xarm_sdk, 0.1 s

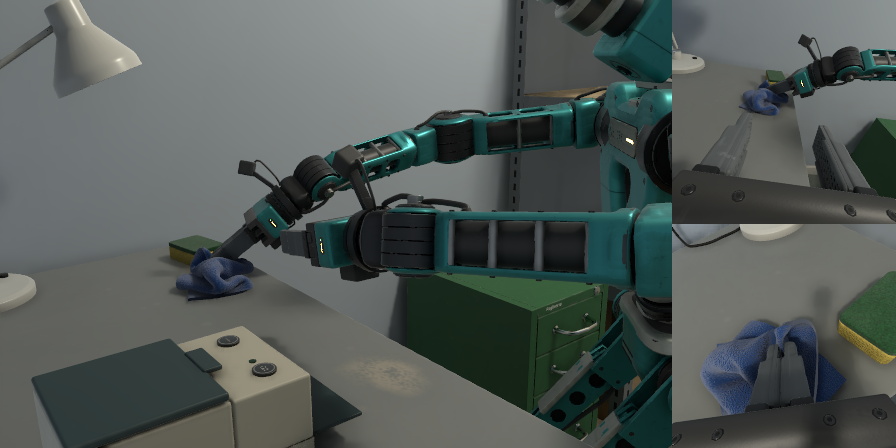R 724 54 836, 74 32 -59, 37 -93 -4, 5. L 513 264 940, 63 -75 -21, -76 -65 0, 65. Camera 346 1008 1161, 18 -95 -26, -98 -18 -3
right.set_servo_cartesian([723.9, 54.3, 835.7, -175.9, -53.8, 18.3])
right.set_gripper_position(41)
left.set_servo_cartesian([512.7, 264.4, 939.8, -180.0, -77.8, -49.8])
left.set_gripper_position(588)

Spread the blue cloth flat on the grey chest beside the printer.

right.set_servo_cartesian([711.3, 78.0, 833.7, -175.8, -53.7, 18.2])
right.set_gripper_position(0)
left.set_servo_cartesian([512.9, 264.7, 939.6, -179.9, -77.9, -49.9])
